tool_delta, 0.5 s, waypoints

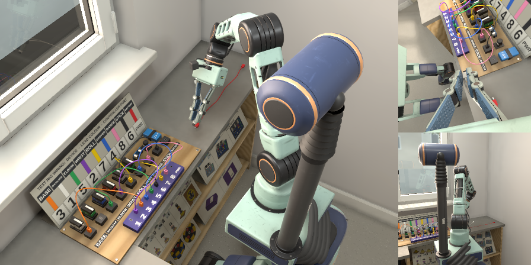R -8 1032 1008, -30 80 -52, -81 8 58, 11. Base. Camera 1187, 0 74 67, 100 0 0

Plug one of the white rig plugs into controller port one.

R651465601518432498489 B500500500
